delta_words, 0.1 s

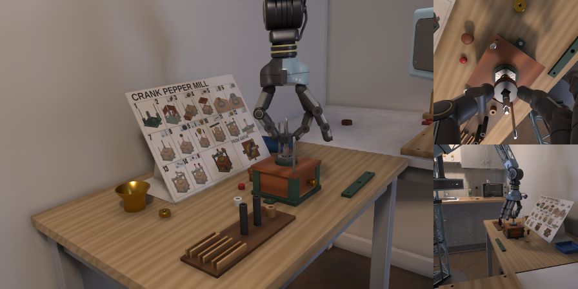R 154 234 891, 1 100 -3, 98 -2 -19, 32, tips 0 -29 175, 30 97 176, 0 26 178, -30 95 176. Base. Camera 1212, -2 28 96, 100 6 0

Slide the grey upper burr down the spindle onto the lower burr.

R left 1 down 10 near 1 tipaway 0 close 14t500513496i500500500m500479493r500500500 B500500500
